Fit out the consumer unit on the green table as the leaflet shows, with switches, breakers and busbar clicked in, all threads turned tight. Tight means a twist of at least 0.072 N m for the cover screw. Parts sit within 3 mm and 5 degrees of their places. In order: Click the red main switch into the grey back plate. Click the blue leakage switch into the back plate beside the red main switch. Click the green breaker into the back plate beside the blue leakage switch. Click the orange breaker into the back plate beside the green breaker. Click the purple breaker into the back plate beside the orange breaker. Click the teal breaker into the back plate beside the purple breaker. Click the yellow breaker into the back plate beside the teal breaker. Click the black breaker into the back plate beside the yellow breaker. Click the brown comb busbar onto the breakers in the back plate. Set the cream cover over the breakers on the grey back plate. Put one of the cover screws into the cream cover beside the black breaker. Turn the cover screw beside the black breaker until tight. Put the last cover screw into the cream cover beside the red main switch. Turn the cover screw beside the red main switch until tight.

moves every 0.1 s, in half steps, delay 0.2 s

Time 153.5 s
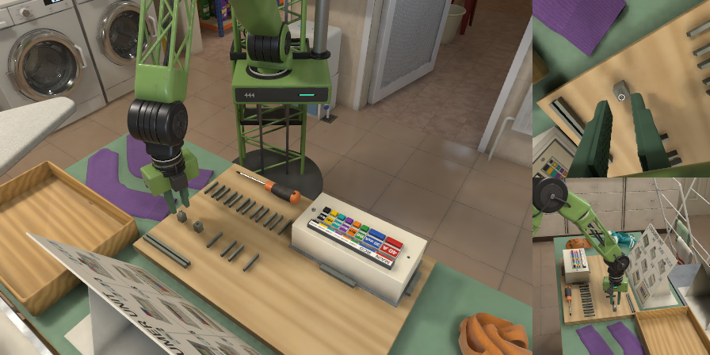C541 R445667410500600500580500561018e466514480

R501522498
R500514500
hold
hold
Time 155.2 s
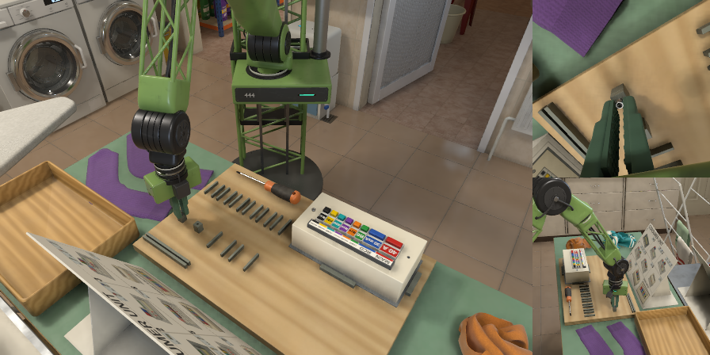C541 R446672410500600500580500561008e465517477

R531418488500472500500
R550426483500464500500
R568446476500462500500
R584474469500462500500
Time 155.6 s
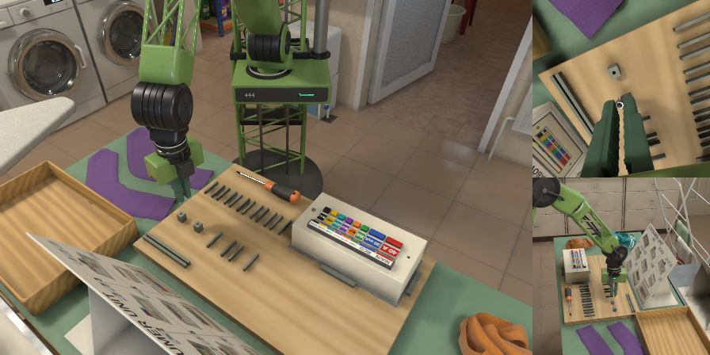C541 R452653407500600499566501575008e472507486

R595490466500460500500
R601500465500460500500
R601502465500462500500
R599500464501462498500
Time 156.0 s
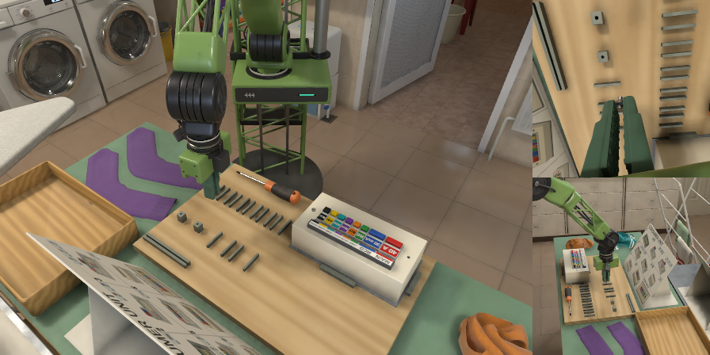C541 R473650400500600499541501591008e484507484

R599500464501460498500
R601502465498462499500
R601502465498462499500
R599500464500460500500
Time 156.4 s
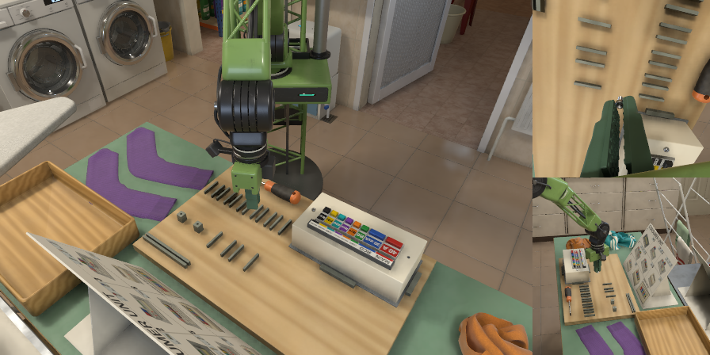C541 R495650392500600500512500599008e497510479

R601500465500460500500
R601500465498462499500
R598502465501462498500
R598500465501462498500
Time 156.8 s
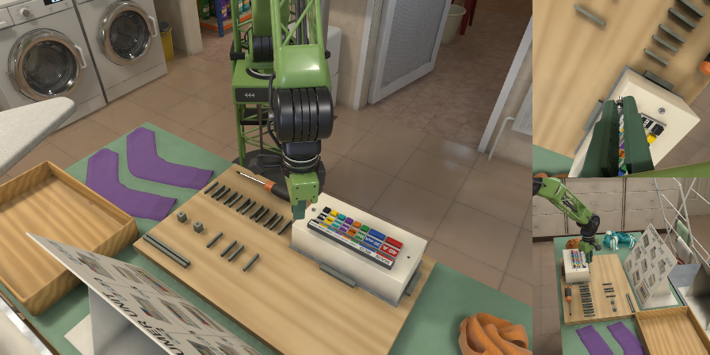C541 R517650384500600500482500598008e510515474

R601502465498462499500
R601500465498462499500
R601500465500460500500
R599502464500460500500
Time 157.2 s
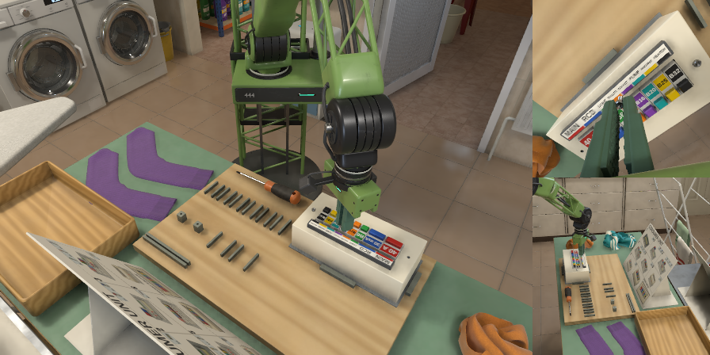C541 R540650376500600500453500589008e522521470

R595502466498462499500
R577510474498468499500
R557520478498472499500
R536528487501476498500
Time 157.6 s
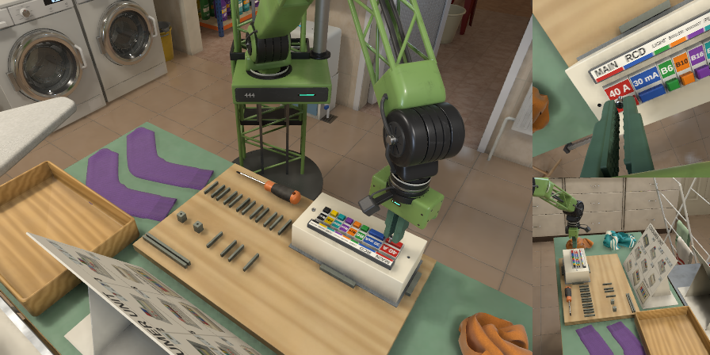C541 R560651369500600500430500572008e534529465

R520528494500482500500
R509516496498490499500
hold
hold
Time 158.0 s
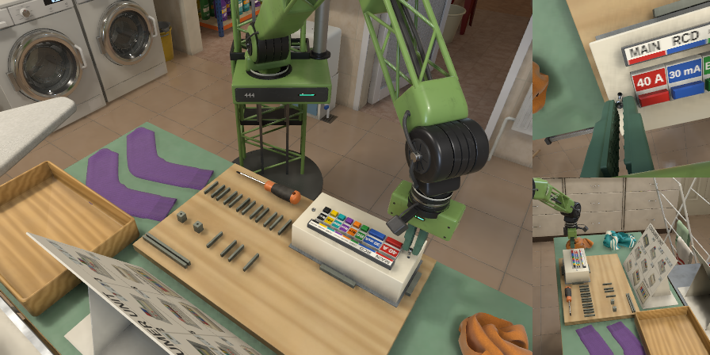C541 R565656367501600500421501561008e537533462

R497502501
R496506502501500503500
R497510501
R500512500
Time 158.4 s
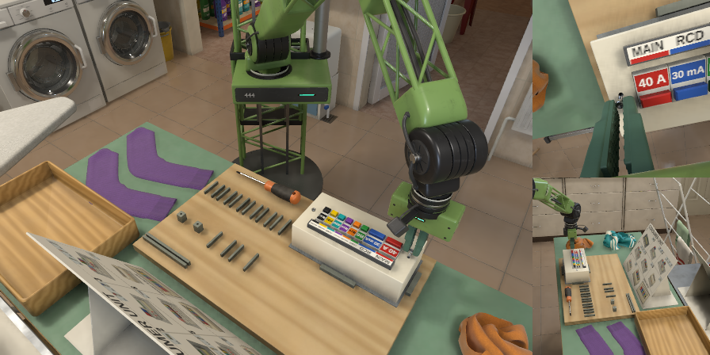C541 R565657367500600500421500561008e537533462

R500510500
R500508500
R500510500
R500510500500506500500
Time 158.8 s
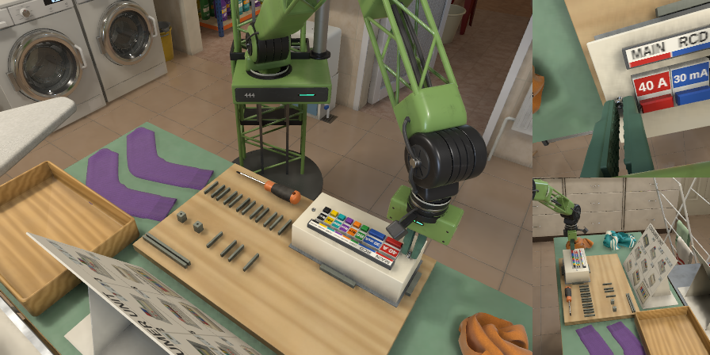C541 R565659367500600500421500561008e538534462

R500506500500536500500
R501502498500566500500
R501502498502578501500
R501502498502582501500
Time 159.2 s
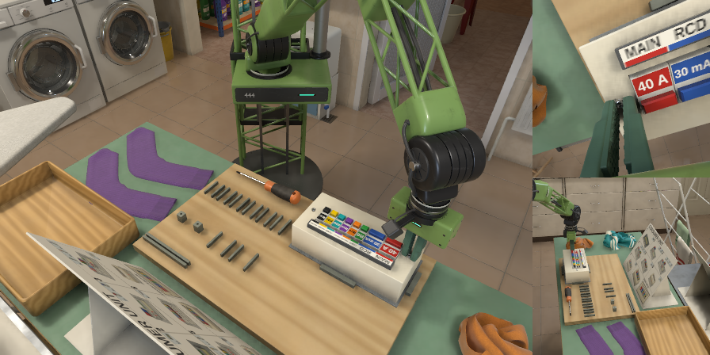C541 R565660367500600500434500575008e538535461

R499502497500582500500
R499502497500582500500
R499502497500582500500
R498502499500582500500
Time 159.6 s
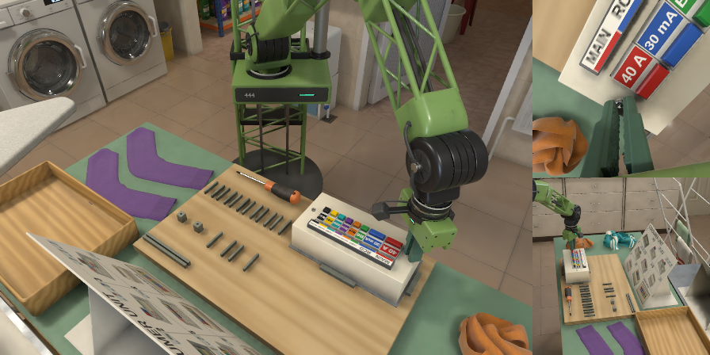C541 R566660366500600500497500600008e538536461

R497502498500582500500
R497502498501582498500
R497502498501582498500
R496502500500582500500
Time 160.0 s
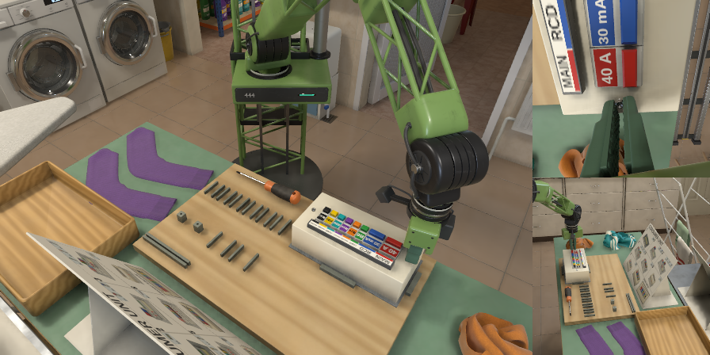C541 R565660365500600500557500582008e538536460

R496502500502582501500
R496502500502582501500
R495502501500582500500
R496502502500582500500
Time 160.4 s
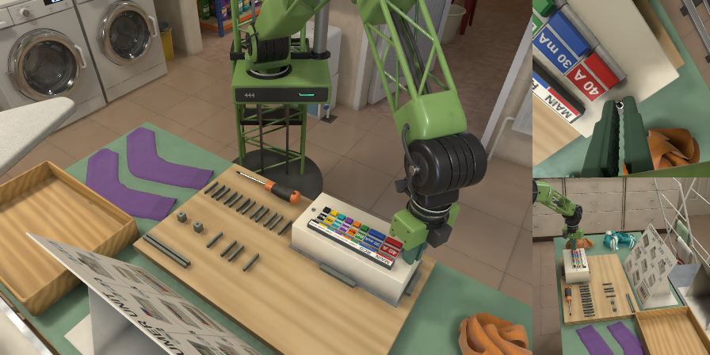C541 R565660365500600500594500533008e537537460

R496502502500582500500
R496502502500582500500
R496502502502582501500
R496502502502576501500
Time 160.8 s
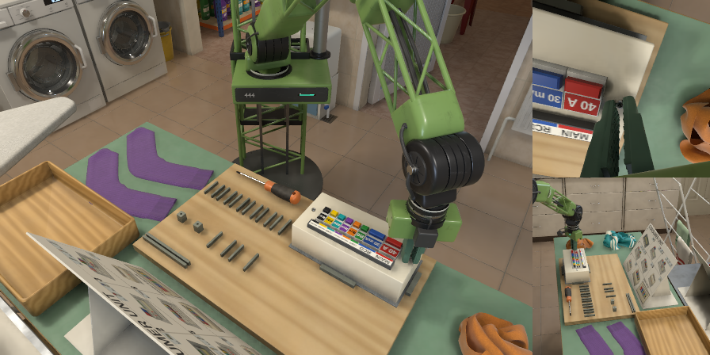C541 R564660365500600499596499471008e537536460

R498498503500548500500
R499494502
hold
hold
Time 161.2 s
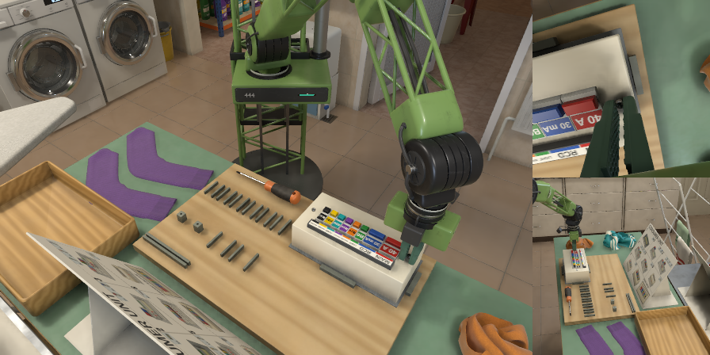C541 R563660365500600499579500438008e537536460

R502496501
R503498499501500498510
R503498499501500498506
hold
hold
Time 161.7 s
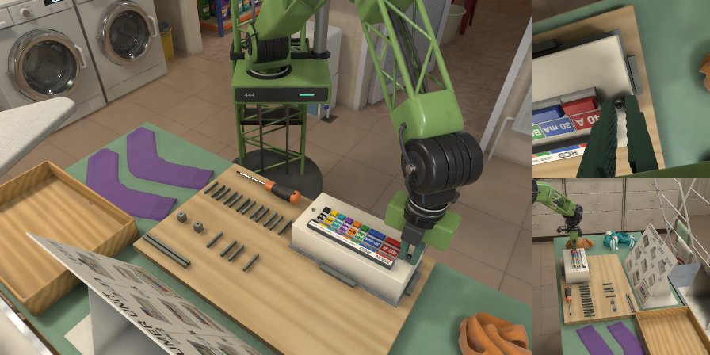C541 R564660365501600500579499438016e537536460

R500500500500494500500
R503500499500464500500
R503500499500434500500
R503502499500422500500
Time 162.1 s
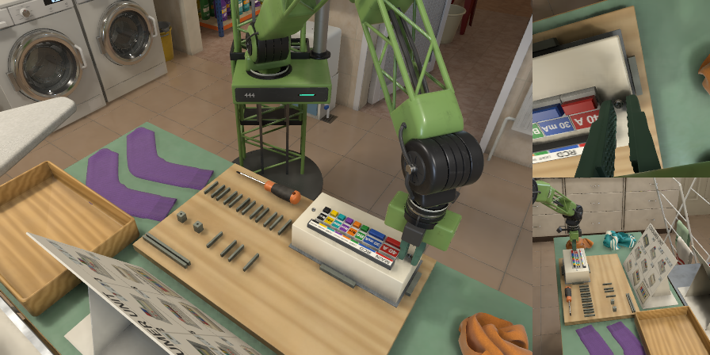C541 R564660365501600500586499448014e537536460

R503500499500418500500
R504500500499418502500
R504500500499420502500
R504500500500420500500
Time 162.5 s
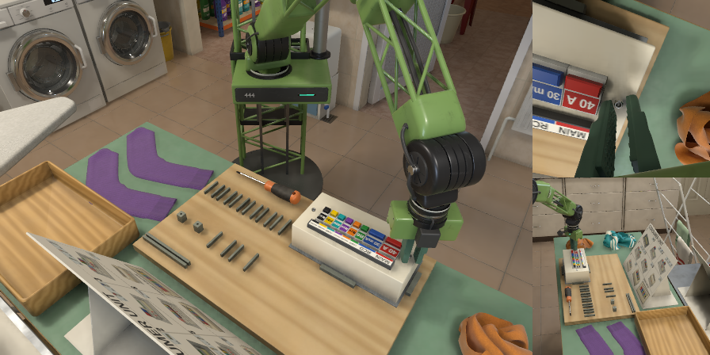C541 R565660365500600500600500508014e537536460

R502500501500418500500
R502500501500418500500
R503500502500420500500
R502502504500420500500
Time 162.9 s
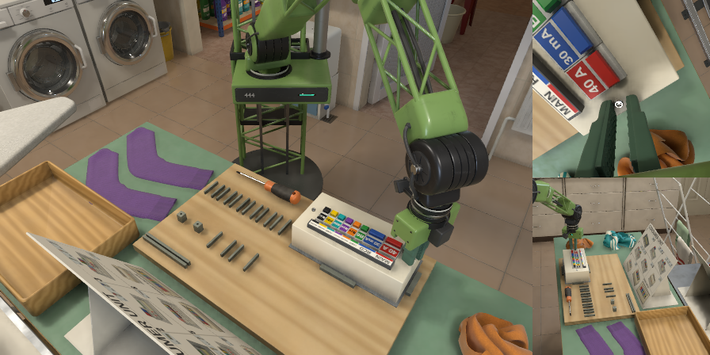C541 R565660365500600500576500565014e538537460

R502500504500418500500
R501500503500418500500
R501500503500420500500
R500498504500420500500
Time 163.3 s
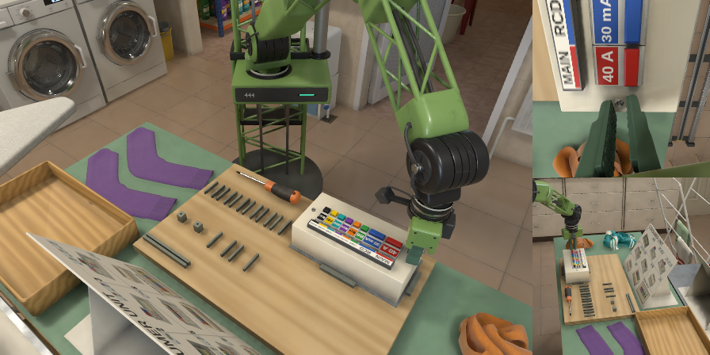C541 R566660366500600500523500597014e538536460

R500500504500418500500
R498500503500418500500
R499500502500420500500
R499500502500420500500
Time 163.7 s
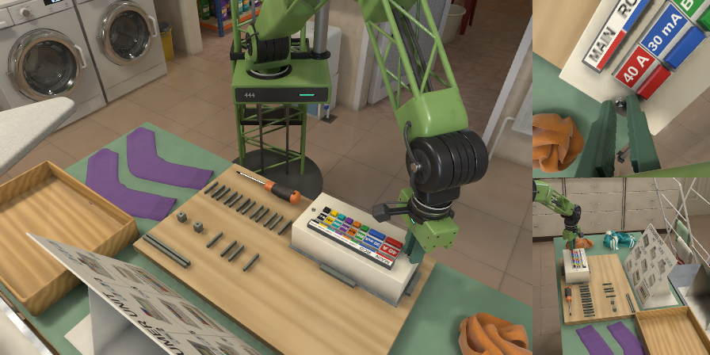C541 R566660367500600500469500595014e538536461

R498502503500424500500
R499500502500454500500
R500500500500486500500
R500500500500498500500
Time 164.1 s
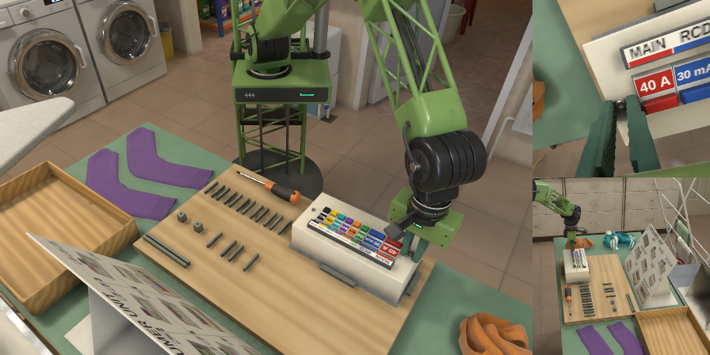C541 R565660367500600500422500562014e538535461

hold
R500500500500500500486
hold
R497502501500506500500
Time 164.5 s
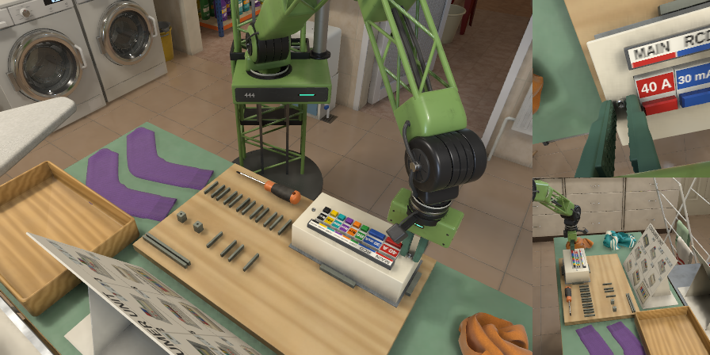C541 R565660367500600500421500561013e538535461

R501500498500536500500
R502500497500566500500
R502500497499578502500
R502500497499582502500
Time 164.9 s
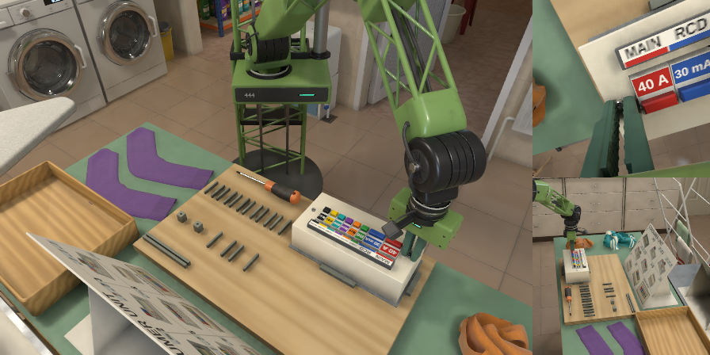C541 R565660367500600501440500580008e538536461

R502500497500582500500
R500500496500580500500
R499500497500580500500
R499500497500582500500
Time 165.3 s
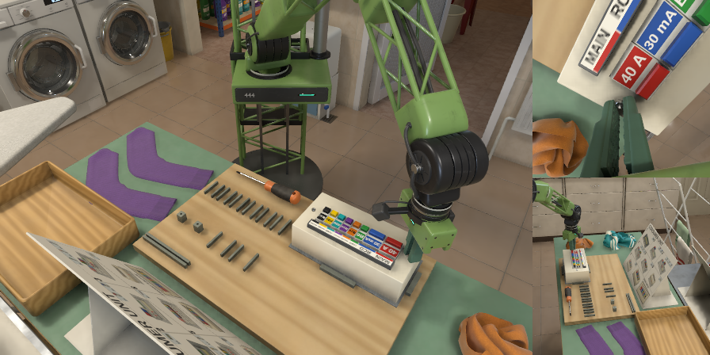C541 R566660366500600501491499600008e538536460

R499500497500582500500
R498500496500580500500
R497500498500580500500
R497500498500582500500
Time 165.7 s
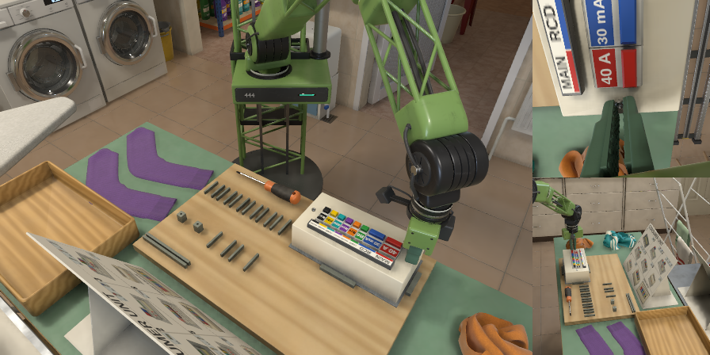C541 R565660365500600501557499582008e538537460

R498500499500582500500
R497500501500580500500
R497500501500580500500
R497498501500582500500
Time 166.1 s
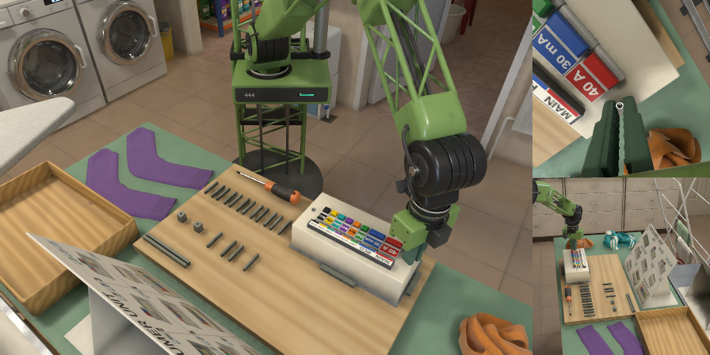C541 R565660365501600500595499533008e537537460

R497498501500582500500
R497498501500580500500
R499498502500580500500
R499496502500576500510
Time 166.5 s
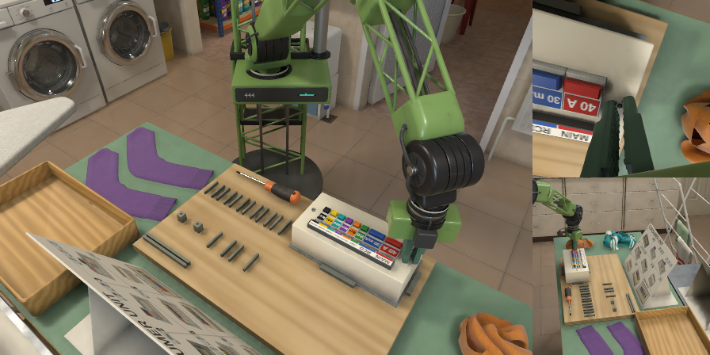C541 R564660365500600500596500471008e537537460

R502496501500546500506
R502498501500516500500
hold
R498500499500494500500
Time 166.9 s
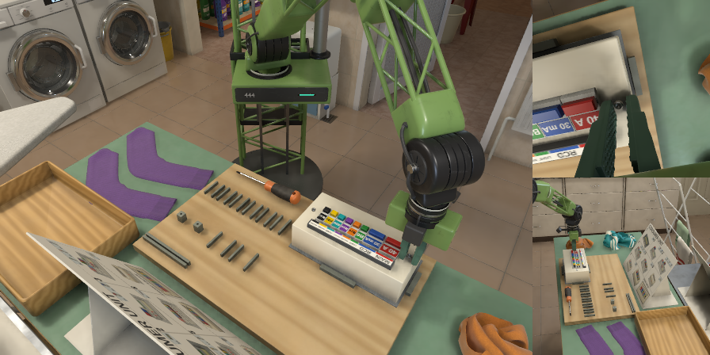C541 R564660365500600500579500439014e537536460

R501500498500464500500
R503500499500434500500
R503500499500420500500
R503500499500418500500
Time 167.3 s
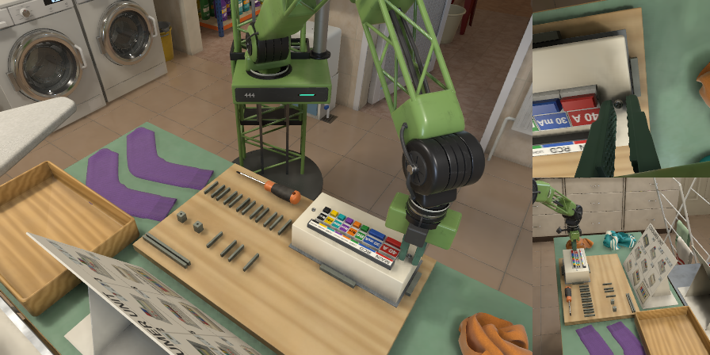C541 R564660365500600500589500454014e537536460

R504502500500418500500
R504500500500420500500
R503500499500420500500
R502500501500418500500
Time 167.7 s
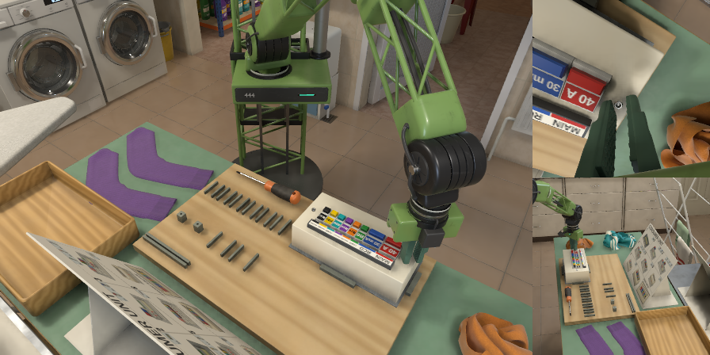C541 R565660365500600500597500523014e537537460

R503500502500418500500
R503500502500420500500
R502500504500420500500
R502500504500418500500
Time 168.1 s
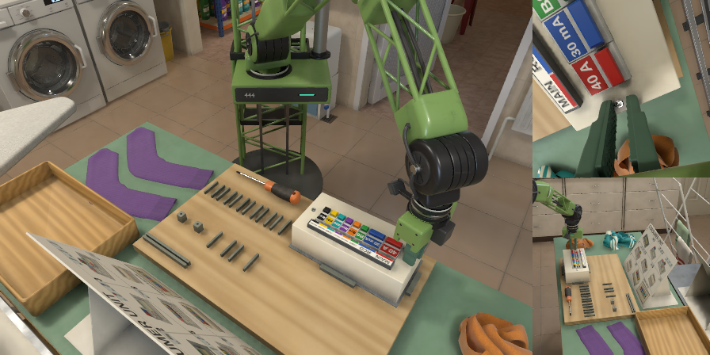C541 R566660365501600500565500576014e538537460

R501500503500418500500
R501500503500420500500
R500500504500420500500
R500500504499418502500
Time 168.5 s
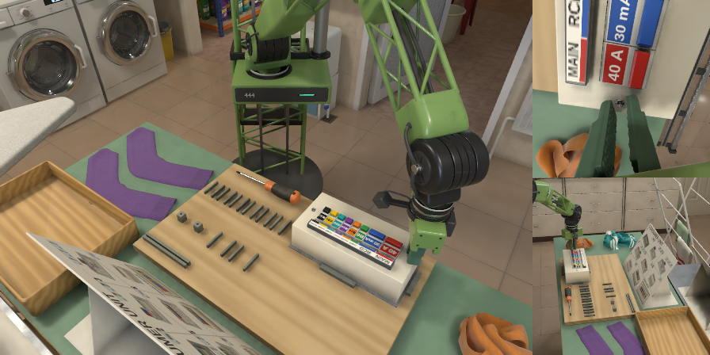C541 R566660366501600501508499600014e538536460

R499500502499418502500
R499498502500420500500
R498500503500420500500
R498502503500424500500
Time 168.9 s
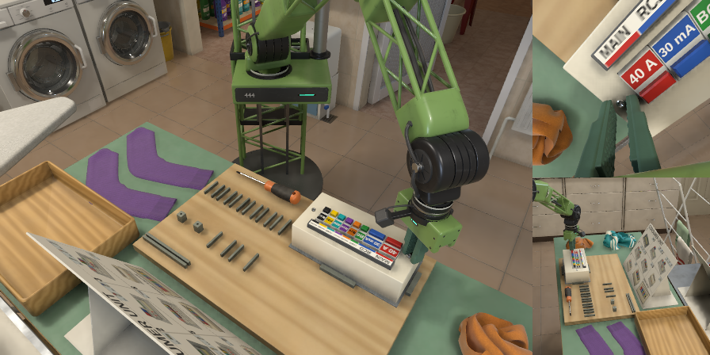C541 R566660367500600500455500589014e538536461

R499500502500454500500
R498500499500486500500
R500500500
hold
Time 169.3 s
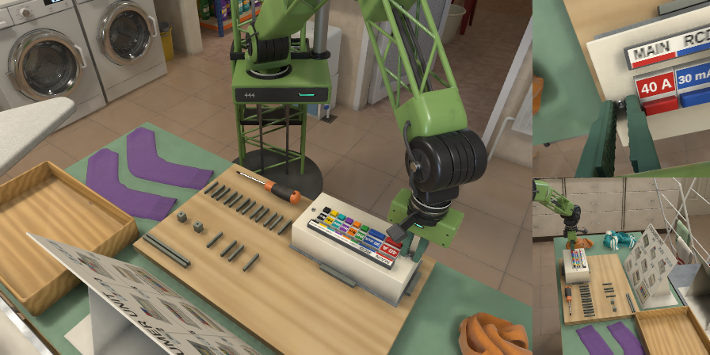C541 R565660367500600500421500561014e538535461

R500500500500500500486
R499500502
R499502502500506500500
R501500498500534500500
R501500498500566500500
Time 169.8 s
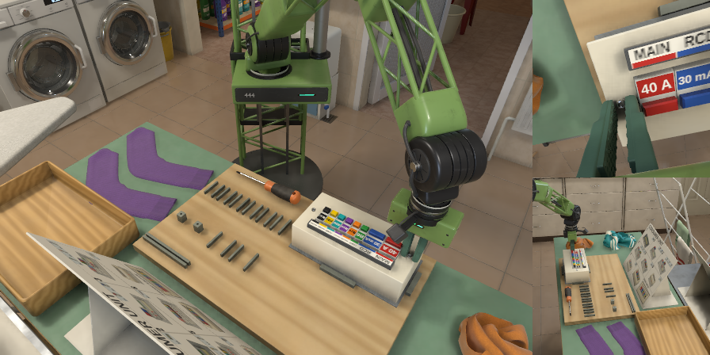C541 R565660367500600500421500562009e538535461

R502500497500580500500
R502500497500582500500
R502500497500580500500
R502500497500580500500
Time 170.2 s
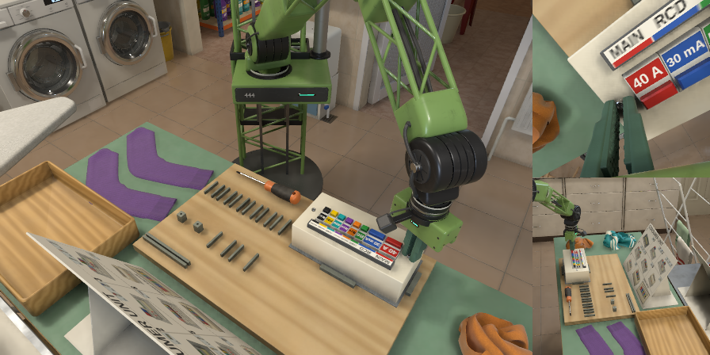C541 R565660367500600500453499588008e538536461

R499500497500582500500
R499500497500582500500
R499500497500580500500
R499500497500580500500
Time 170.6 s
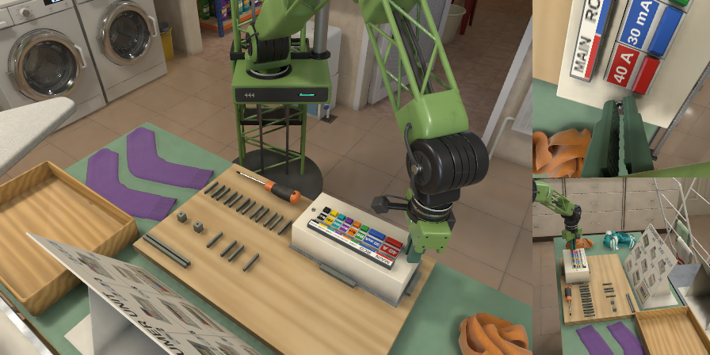C541 R566660366500600501522500598008e538537460

R499500497500582500500
R497500498500582500500
R497500498500580500500
R498500499500580500500
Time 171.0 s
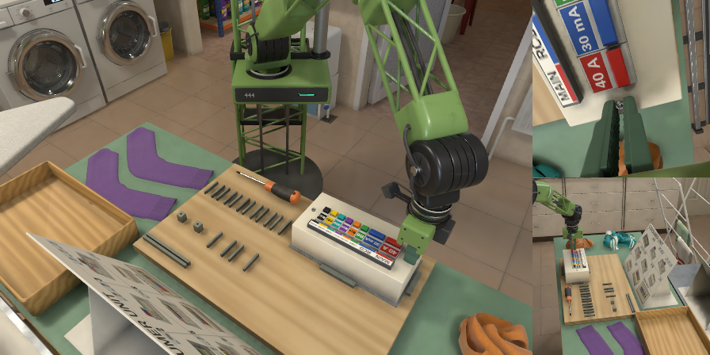C541 R565660365500600501575500566008e538537460

R498500499500582500500
R497500501500582500500
R497500501500580500500
R497500501500580500500
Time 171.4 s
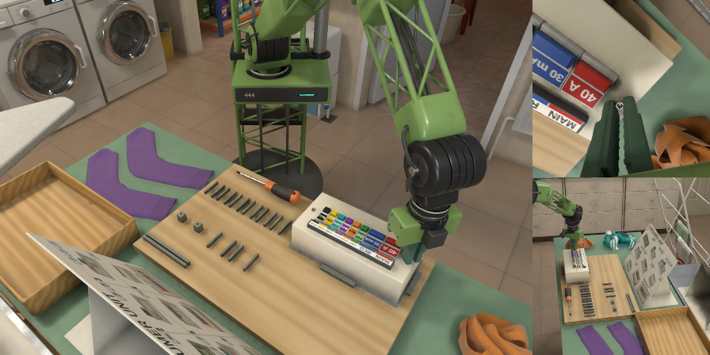C541 R564660365500600500600500509008e537537460

R497498501500582500500
R500498500500576500510
R500496500500546500506
hold
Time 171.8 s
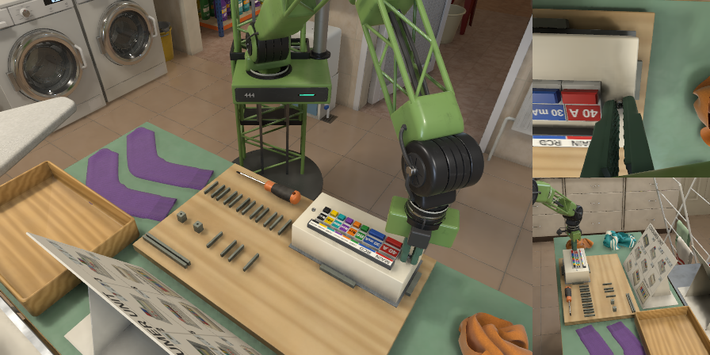C541 R564660365500600500586500450008e537537460

R500500500500502500500
R500502500500494500500
R503500499500464500500
R503500499500434500500
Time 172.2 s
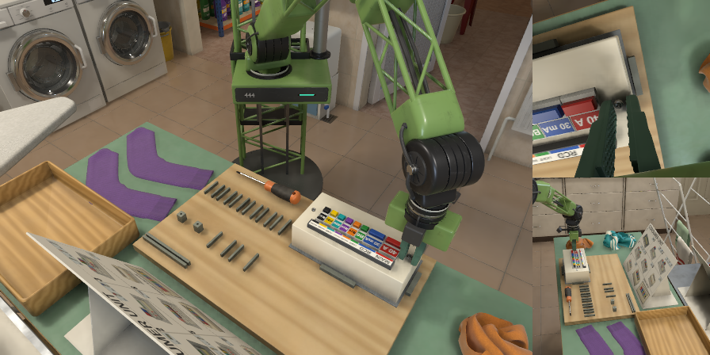C541 R564660365500600500579500439014e537536460

R503500499500422500500
R503500499500418500500
R504500500500418500500
R504500500500420500500
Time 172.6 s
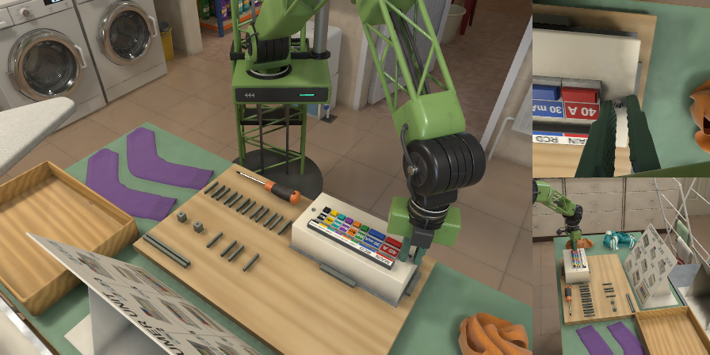C541 R564660365500600500599500484014e537537460

R503500499500420500500
R502500501500418500500
R503500502500418500500
R503500502500420500500
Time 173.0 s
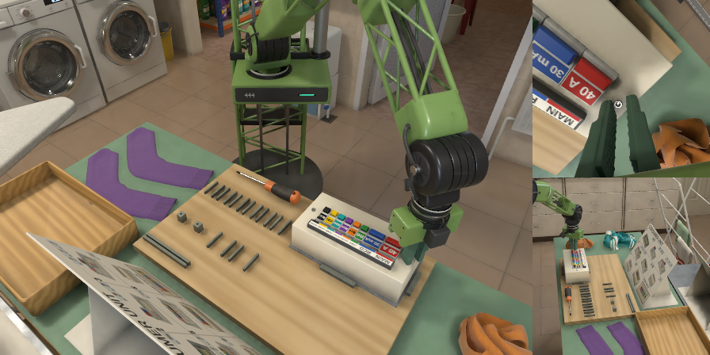C541 R565660365500600500589500545014e538537460

R502500504500420500500
R501500503500418500500
R501500503500418500500
R501502503500420500500
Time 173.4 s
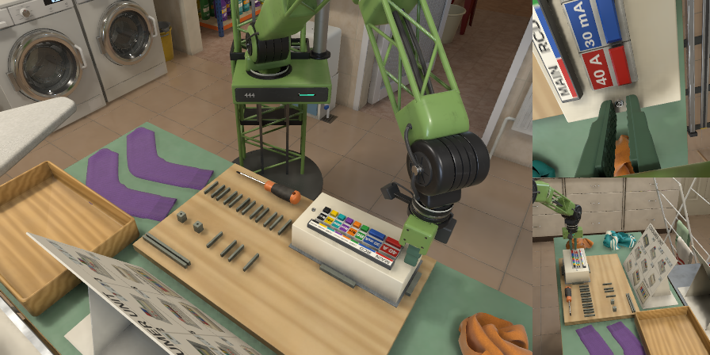C541 R566660366500600500546500589014e538537460

R500500504500420500500
R500498504500420500500
R500500504500418500500
R499500502500418500500
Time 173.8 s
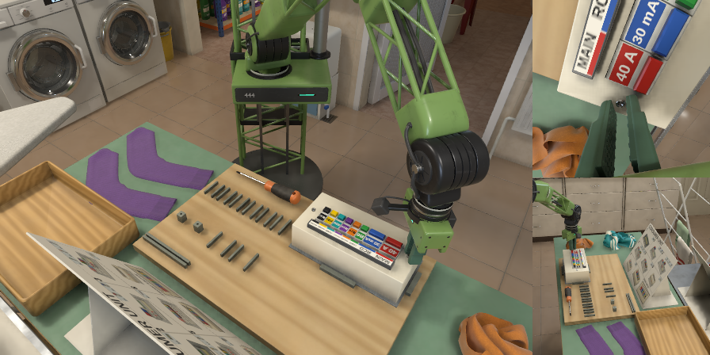C541 R566660366500600500485500599014e538536461

R499500502500420500500
R498502503500426500500
R499500502500454500500
R498500499500484500500
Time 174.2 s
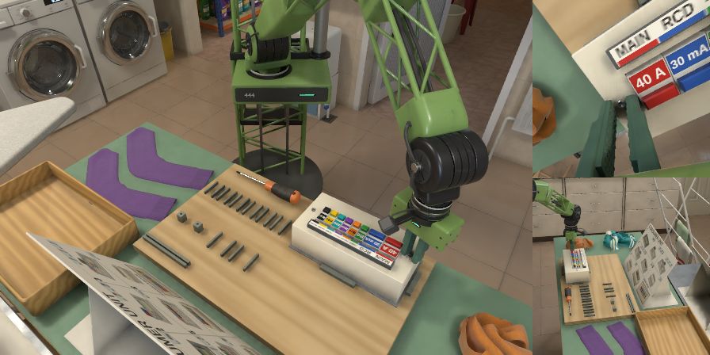C541 R565660367500600500430500571014e538536461

hold
hold
R499502502500500500486
R499502502500506500500
